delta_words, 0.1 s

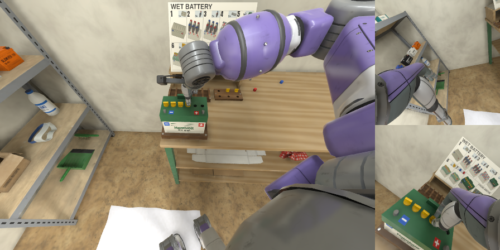R 3 341 370, 1 100 -1, -3 1 100, 0, tips 15 36 124, 16 55 126, 6 46 63, -11 43 56. L -479 272 -15, 0 100 0, 46 0 -89, 96, tips 15 12 123, 21 -106 124, 4 -106 125, -13 -107 122. Base. Head -27 53. Camera 1367, 0 80 60, 100 0 0

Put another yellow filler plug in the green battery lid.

R up 7 ccw 28 tipleft 1 open 1t500498500i500501500m500500500r500500500 L right 0 tipaway 0 B500500500 E500500
